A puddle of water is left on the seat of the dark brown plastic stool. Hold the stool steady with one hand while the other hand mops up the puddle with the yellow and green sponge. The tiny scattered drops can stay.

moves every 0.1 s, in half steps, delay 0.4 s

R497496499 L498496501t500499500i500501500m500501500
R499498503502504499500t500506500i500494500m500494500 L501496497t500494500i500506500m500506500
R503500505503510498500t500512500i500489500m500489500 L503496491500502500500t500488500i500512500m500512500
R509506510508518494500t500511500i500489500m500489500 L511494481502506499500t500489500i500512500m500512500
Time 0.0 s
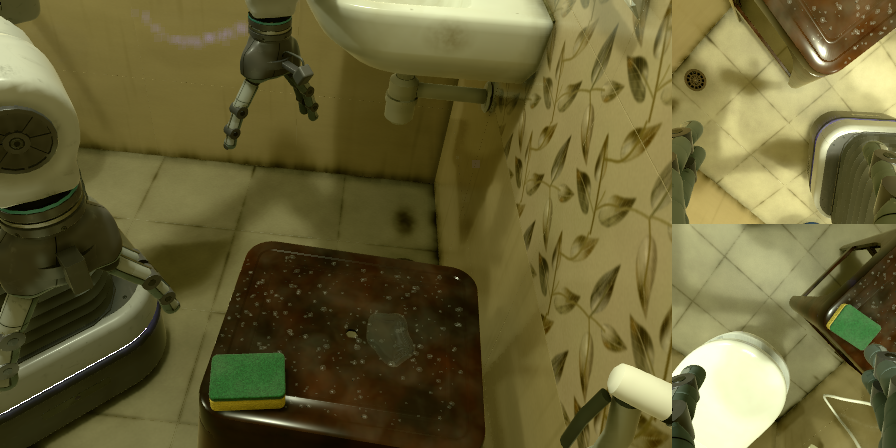C544 R452609325500600500576500565126t500425646i512574647m488574647e359559298 L483624436500600501424500435126t500575645i512426647m488426647e459572527

R517508515514530493500t500509499i500490499m500490499 L519492468502508499500t500490500i500511500m500511500
R525514522519544489500t500507500i500490500m500490500 L526494453503512501500t500493500i500511500m500511500
R528520527525552488500t500506500i500496500m500496500 L534494443503516501500t500495500i500511500m500511500
R529522529527556487500t500506500i500495500m500495500 L541494436503520501500t500495500i500511500m500511500
R524522525524554486500t500498500 L542494438503522501500t500494500i500510500m500510500
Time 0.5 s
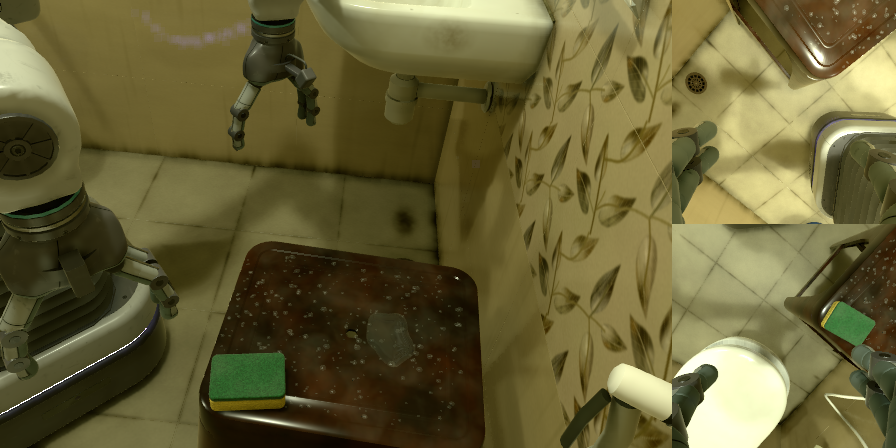C544 R454610327503600506584494554106t500438646i512561647m488561647e359562299 L486623432500600501422501438104t500562646i512440647m488440647e467569523

R523522523523552487500i500499500m500499500e483538507 L545496441502522499500t500492500i500504500m500504500
R521524524524554486500t500502500i500499500m500499500e480540506 L550500442502524499500t500491500i500504500m500504500
R522526526526560485500t500509500i500494500m500494500e476548511 L557506438503530501500t500494500i500500499m500500499e553376378
R522532526529562485500t500504500i500499500m500499500e471558515 L562514439506536501500t500498500i500506500m500506500e541412376
R521532524530564484500t500508500i500494500m500494500e467560520 L567520443504538499500t500502500i500501500m500501500
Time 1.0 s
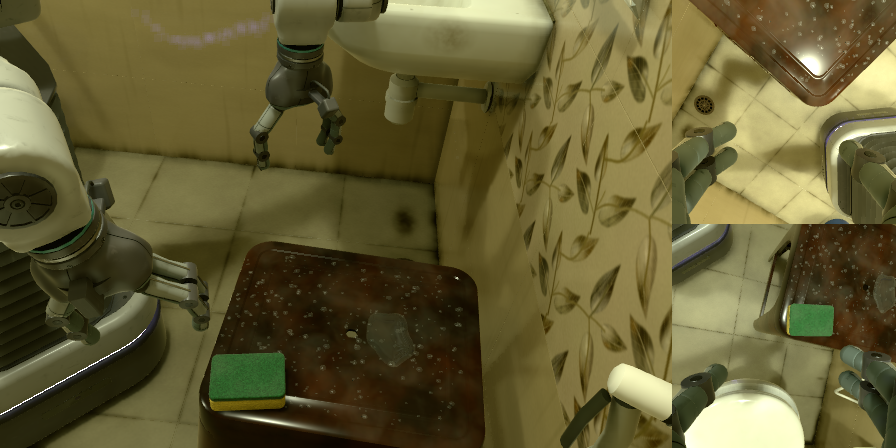C544 R462616334521595522597478507095t500441646i512554647m488554647e356572301 L497623416500600505412503452080t500553646i512455647m488455647e490543505

R516532523529564485500t500498500i500502500m500502500 L569528456504540499500t500497499
R513526523528564484500 L571532466504540499500t500493500i500504500m500504500
R510526522529566483500 L575538476507542500500t500499500i500499500m500499500
R508526519529564483500i500502500m500502500 L577540482507540500500t500499500i500499500m500499500
R505522518529562485500 L573536490504536499500
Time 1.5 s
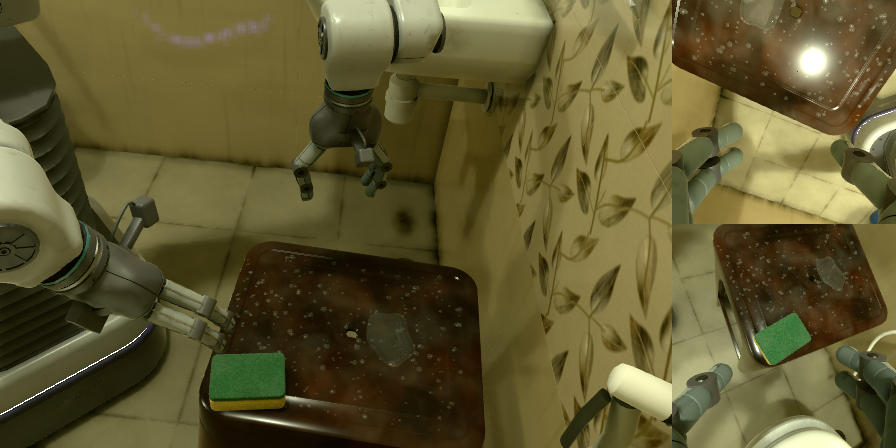C544 R469624341546585526581472449083t500449646i512549647m488549647e348586304 L514628401502600510402503482073t500548646i512458647m488458647e500523478

R502520518529562485500 L568534493504532499500
R501512512523554487500 L554526497503524498500
R498510511519544489500e485548553 L542520498502520499500
R497504507513532491500e492532539 L529512500502514499500
R498502504508522494500 L519506499502508499500
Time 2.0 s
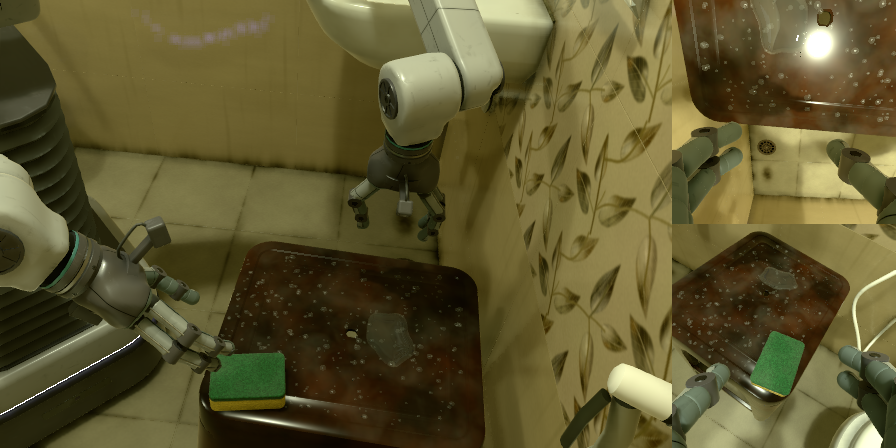C544 R472631345568572513535484408090t500446646i512553647m488553647e339605317 L534639397504599514401502516069t500544646i512457647m488457647e503527462

L507500500
hold
hold
hold
hold
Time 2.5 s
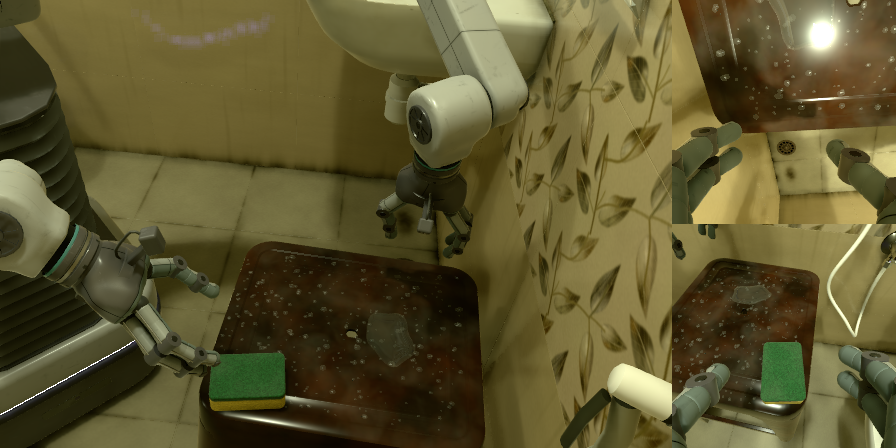C544 R472633347574567502509493401090t500446646i512553647m488553647e336613327 L542643396506599516404502527069t500544646i512457647m488457647e504531458

hold
R496494501 L497492502
hold
L497492502
R498496501
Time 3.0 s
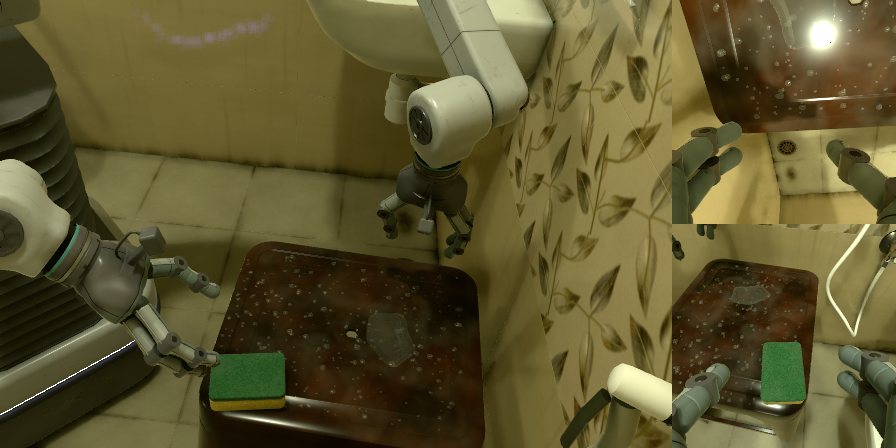C544 R472633347574567502509493401090t500446646i512553647m488553647e336613327 L542643397506599515404502526069t500544646i512457647m488457647e504531458

hold
hold
R498508501502500499500e503532537 L497508499e502508484
R498528501e505580586 L496528501e505514472
R497550502501500502500e511610613 L497546502501500502500e509524467
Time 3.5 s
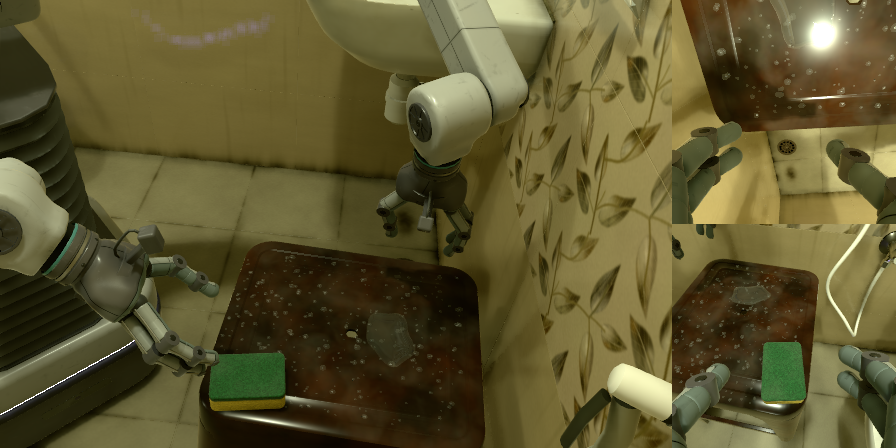C544 R472632347574567502509493401090t500446646i512553647m488553647e336613327 L541642397507599515404502526069t500544646i512457647m488457647e504530459

R497550499e521610616 L498548501e512532475
R499538498e526596610 L499536498e512532485
R497518499499502498500e530572602 L500516500499500498500e508524494
R498494501498502497500e529536589 L500492500e502506496
R498486501e519508557 L497484499499500498500
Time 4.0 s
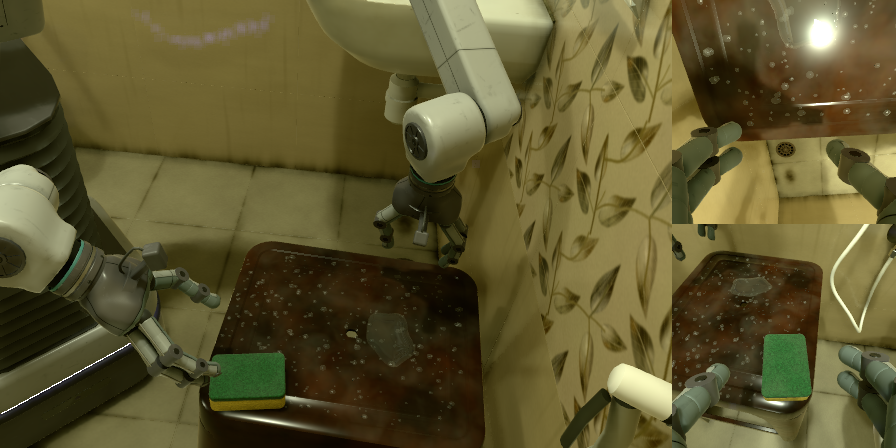C544 R471642347574567503510494401090t500446646i512553647m488553647e337632347 L541652397506599516404501526069t500544646i512457647m488457647e506534454

Re510496522 L497488499
hold
hold
L499500498
L498516497496498501500
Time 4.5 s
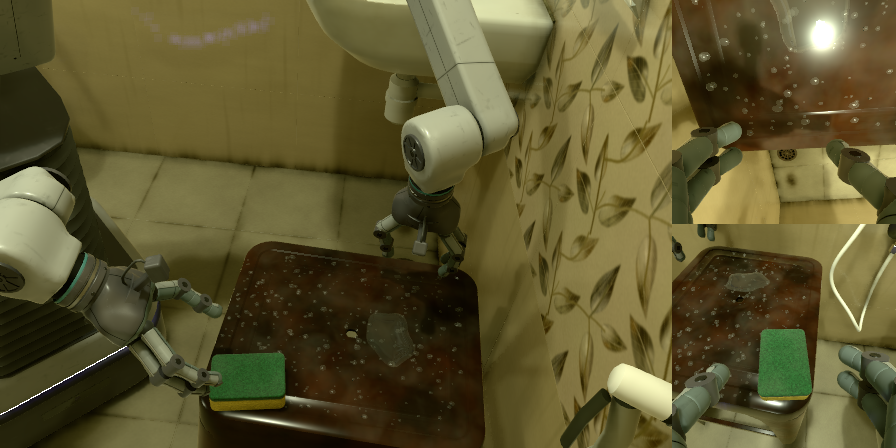C544 R471643347575566502509493401090t500446646i512553647m488553647e342642366 L541653397507599515404503526069t500544646i512457647m488457647e506535455

L498538494494496502500
L498538497
L498520497498500501500
L497506499
L497506502
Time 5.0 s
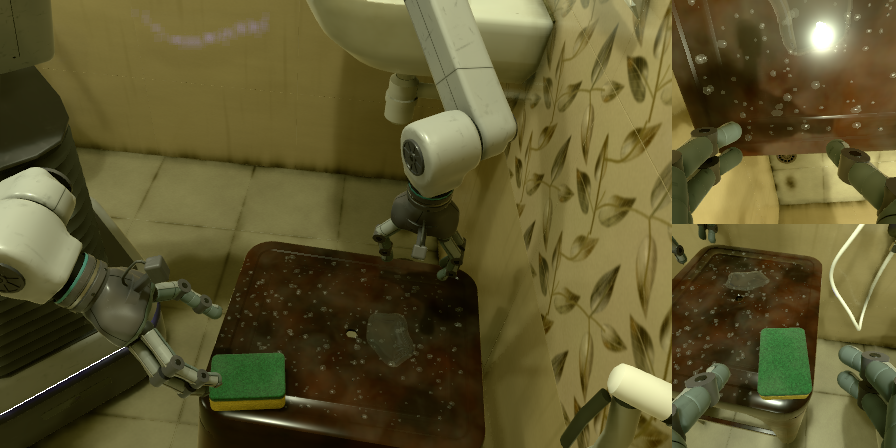C544 R472644347575566502509493401090t500446646i512553647m488553647e342642366 L541657396505599513403502525069t500544646i512457647m488457647e507538454

L497508502
L497508499
L497508499
L498506501
L498506501
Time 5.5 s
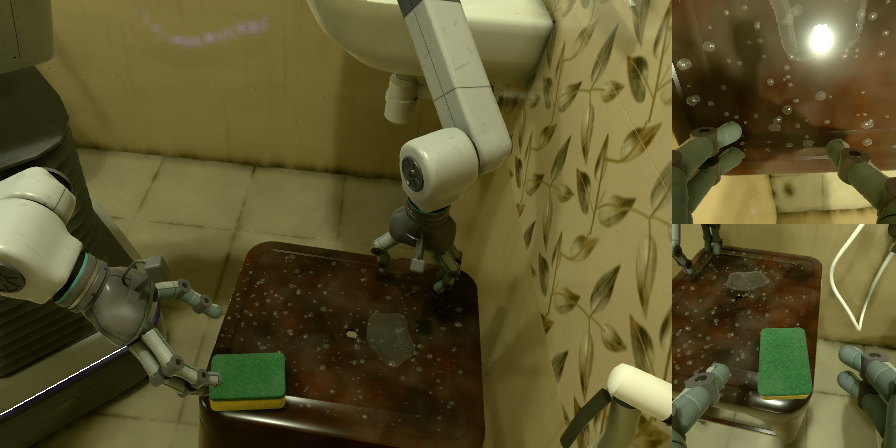C544 R472644347575566502509493401090t500446646i512553647m488553647e342642366 L541662396505599512403502525069t500544646i512457647m488457647e508540452

L498508501
hold
L497506502
Li500498501
L497506502500500500500
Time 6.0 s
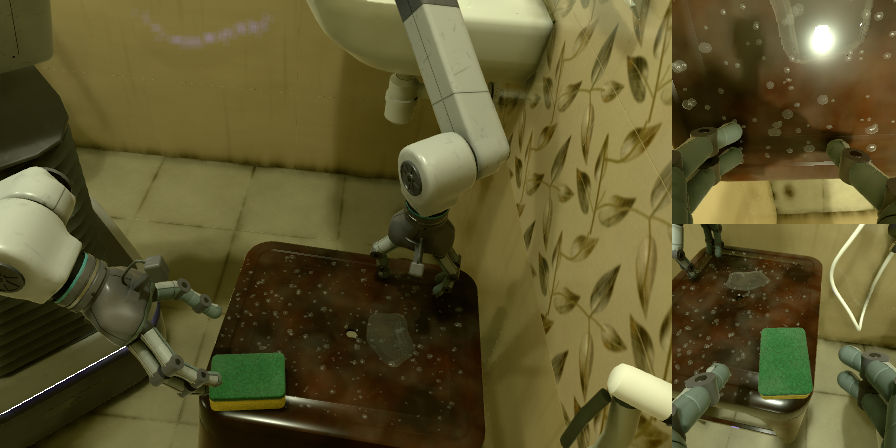C544 R471644347575566502509493401090t500446646i512553647m488553647e342642366 L541663395505599512403502525069t500544645i512458646m488457647e508541451

hold
Li500498501
R500498500t500504500i500498500m500498500
R504508499t500503500i500499500m500499500
R509520499t500506500i500497500m500497500 Li500497501
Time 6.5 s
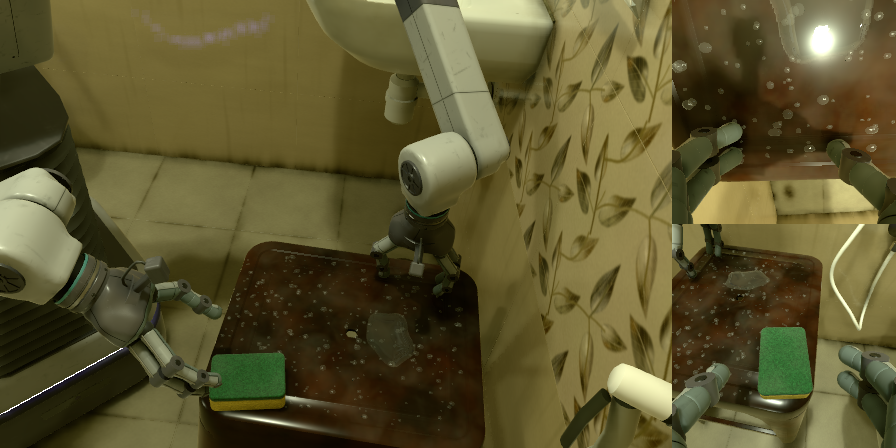C544 R471644347575566502509493401090t500446646i512553647m488553647e342642366 L541663395505599512403502525069t500544645i512458646m488457647e508541452

R518536498t500502500i500497500m500497500
R523550499i500498500m500498500
R521554498t500498500
R516548499
R509536499t500502500i500497500m500497500
